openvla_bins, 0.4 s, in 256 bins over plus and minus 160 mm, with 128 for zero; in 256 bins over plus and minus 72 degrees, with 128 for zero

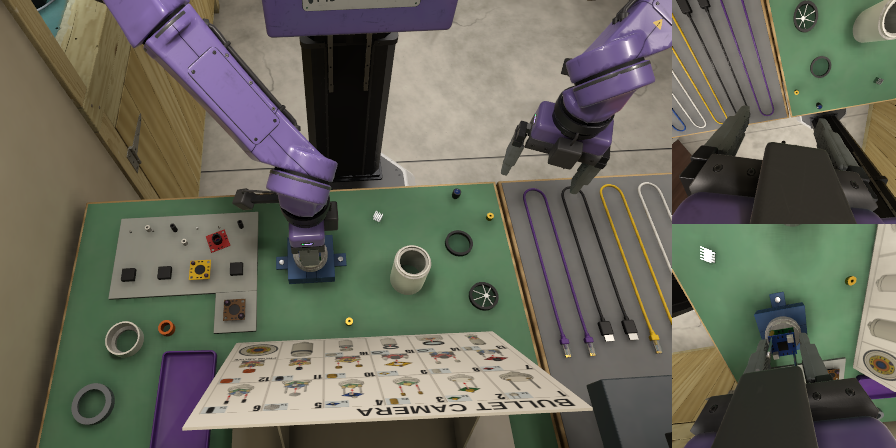R -43 35 799, 0 46 89, 6 89 -46, 43. L 314 -78 743, 0 47 89, -94 -29 16, 94. Base. Camera 796, 0 -46 -89

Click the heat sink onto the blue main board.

133 111 102 128 128 127 91 128 128 128 128 128 128 255 128 128 128
